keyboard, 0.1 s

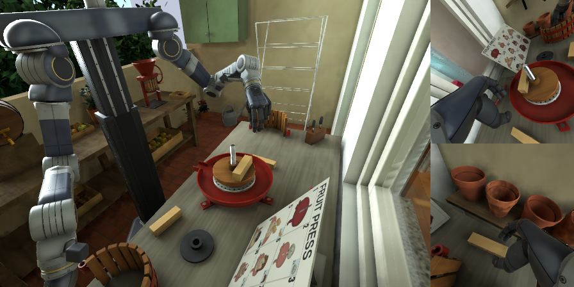R -294 512 149, 40 92 -1, -41 17 -90, 44, tips 15 17 125, 23 77 125, 6 76 126, -10 41 66, -21 39 59. L 115 346 659, 1 99 -16, -15 16 98, 37, tips 15 -21 124, 24 -73 126, 6 -73 126, -10 -40 66, -21 -39 60. Base. Camera 563, -4 53 85, 100 8 0

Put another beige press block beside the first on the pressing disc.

R> f7 L> x1
